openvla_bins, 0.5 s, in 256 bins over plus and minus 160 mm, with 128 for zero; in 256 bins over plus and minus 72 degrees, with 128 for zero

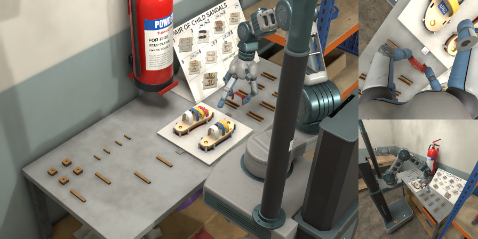R 219 -87 1952, -10 83 55, -73 -43 52, 47, tips 0 -32 158, 107 0 150, 0 34 158, -107 0 151. Base. Camera 1263, 0 -77 -63

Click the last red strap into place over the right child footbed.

91 183 78 128 127 128 51 128 128 128 128 128 128 128 128 128 128 128 128 128 128 128
